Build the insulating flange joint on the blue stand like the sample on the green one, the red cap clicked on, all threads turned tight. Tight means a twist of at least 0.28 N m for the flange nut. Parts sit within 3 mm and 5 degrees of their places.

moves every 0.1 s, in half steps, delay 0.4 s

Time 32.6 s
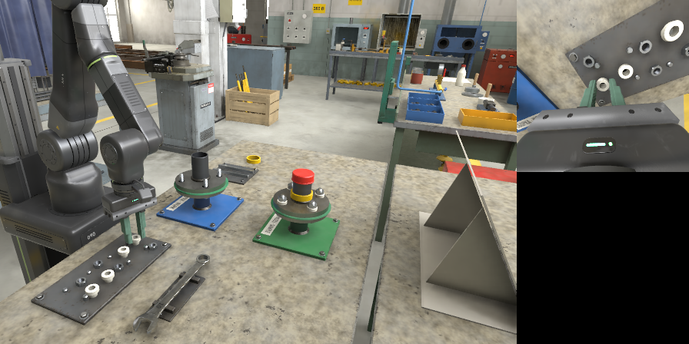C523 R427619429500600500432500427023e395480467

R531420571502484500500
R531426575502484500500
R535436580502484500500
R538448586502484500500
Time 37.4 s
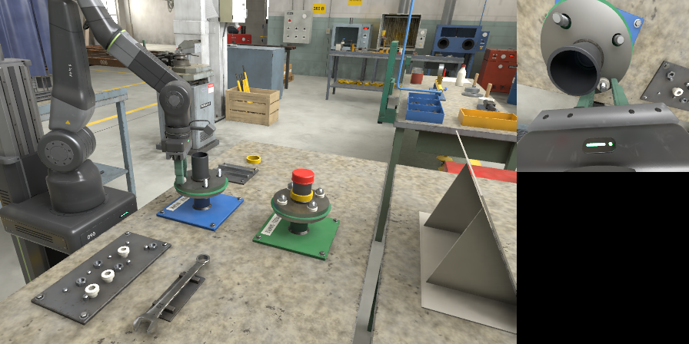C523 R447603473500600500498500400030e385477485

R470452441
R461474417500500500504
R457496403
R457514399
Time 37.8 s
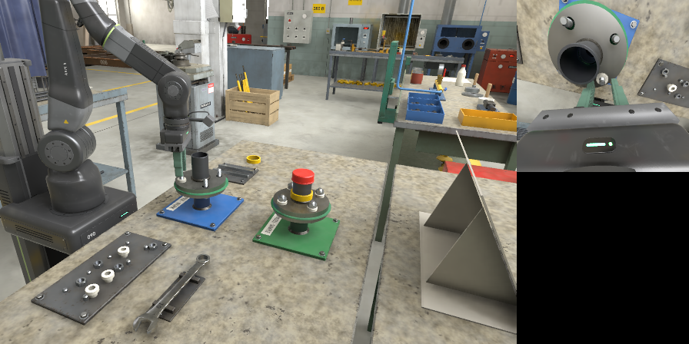C523 R446594471500600500498500400030e375475484

R459528401
R463538402
R466548403
R465554408
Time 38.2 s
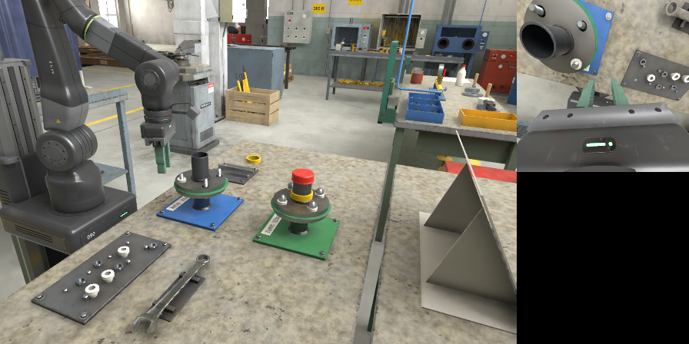C523 R437589453500600501498501400034e370475483

R466562415
R471570427
R480568449
R487560472
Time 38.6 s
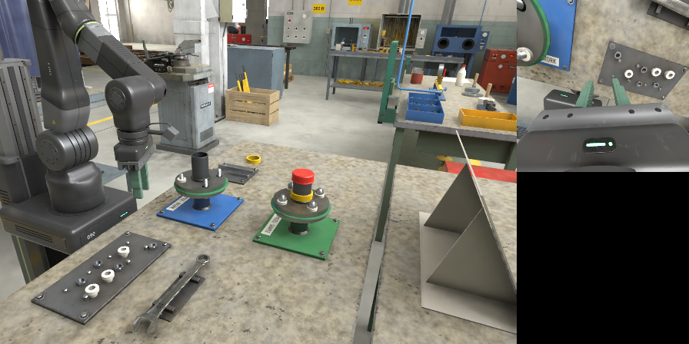C523 R429598432500600501498501400034e381476475

R493542489
R498526498
R500514502
R500508502
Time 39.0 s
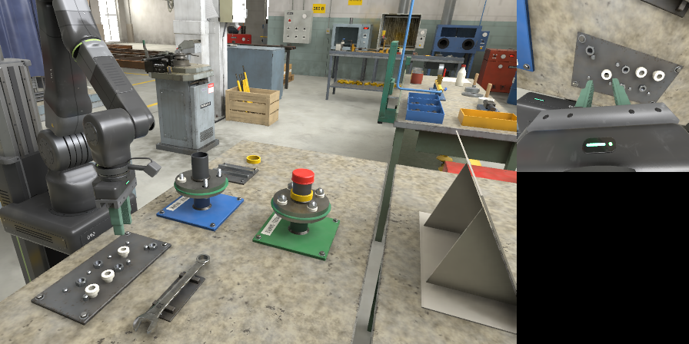C523 R423612418500600501498501400034e393480463

hold
R498500500
hold
hold
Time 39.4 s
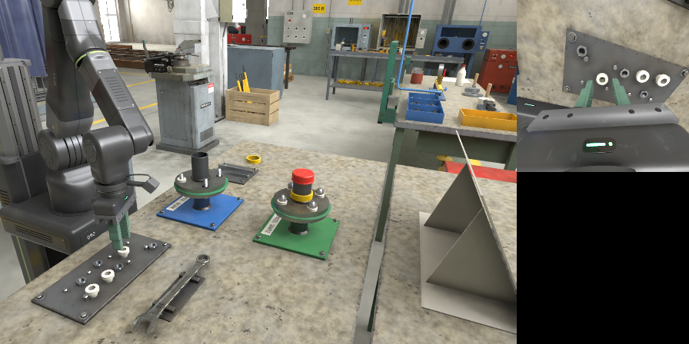C523 R423618418500600500498500400034e396482460

R500514502
R498528502
R498526500
R498514500
hold
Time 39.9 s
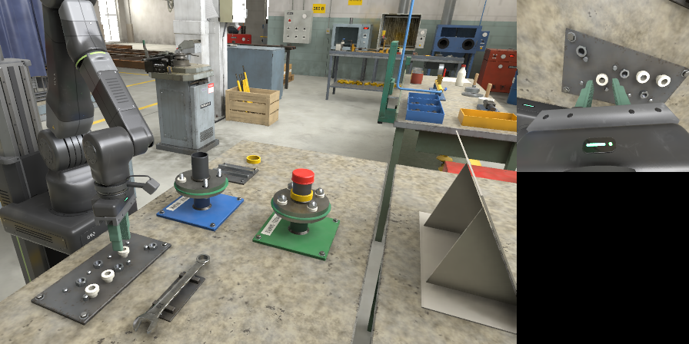C523 R423619418500600500498500400034e397482459

hold
R500500502500500500465
hold
hold
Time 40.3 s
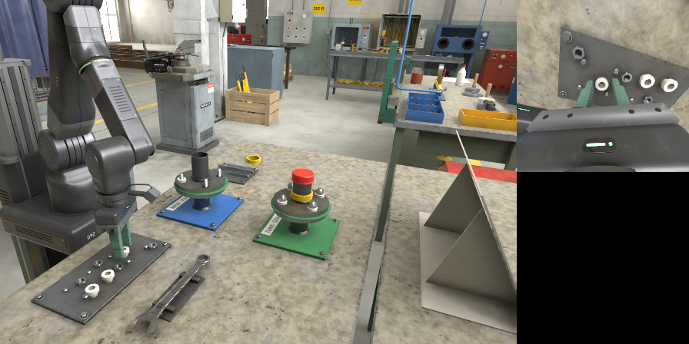C523 R423623417500600500498500400034e400484457

R498498500
hold
hold
hold
hold
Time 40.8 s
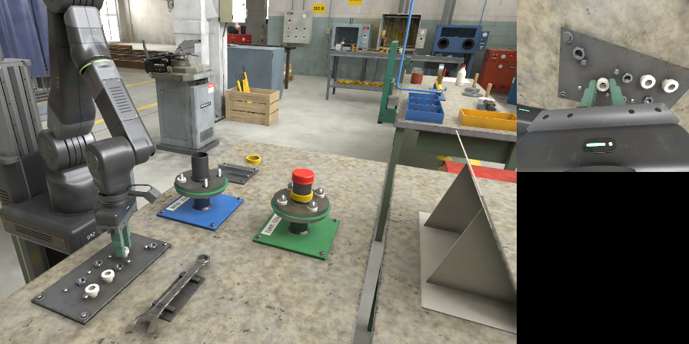C523 R423623418500600500498500400023e400484457

R501474504
R504448509
R518430527
R536422543
R550424556
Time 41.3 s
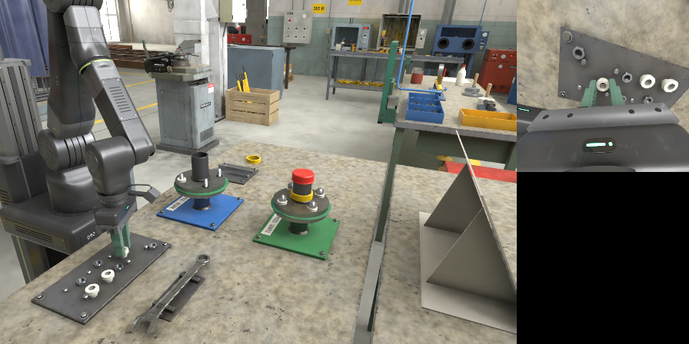C523 R423621418500600500498500400022e398483458

R558432565500500500500
R565438567
R567444567
R569448568
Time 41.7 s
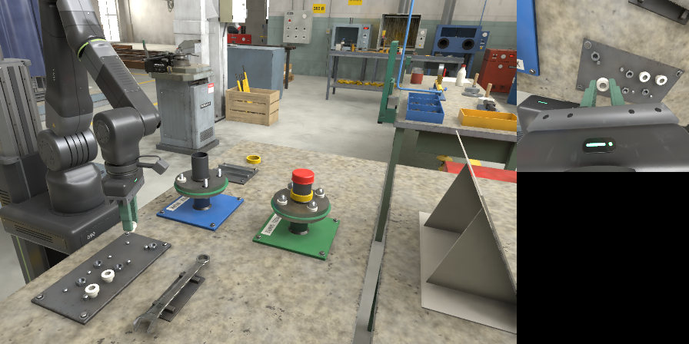C523 R430605426500600500498500400022e387478471

R571452570
R572456572
R570460574
R569464579
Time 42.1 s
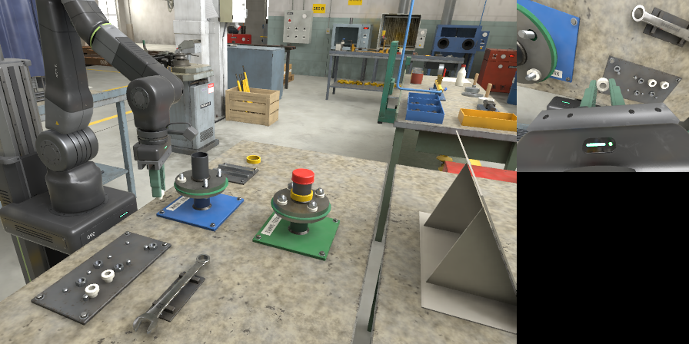C523 R445592441500600499498499400022e383476478

R566470583
R561480589
R553492590
R534512587
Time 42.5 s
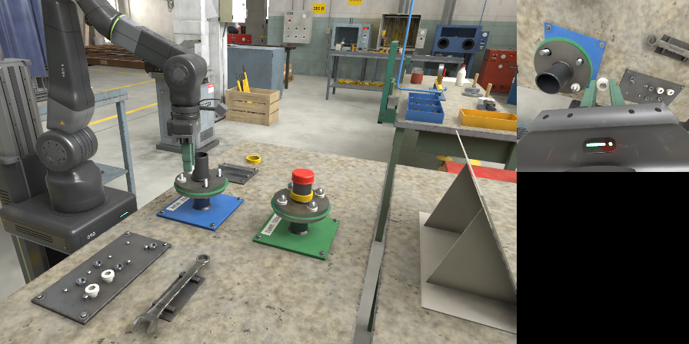C523 R461583457500600499498499400022e386477482

R515532576
R501544551
R496546526
R494534508
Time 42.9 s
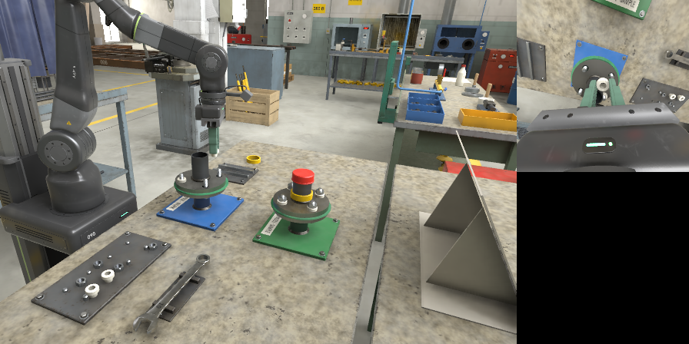C523 R472581476500600499498499400022e392478486

R496522501
R498512498
R500506498
hold
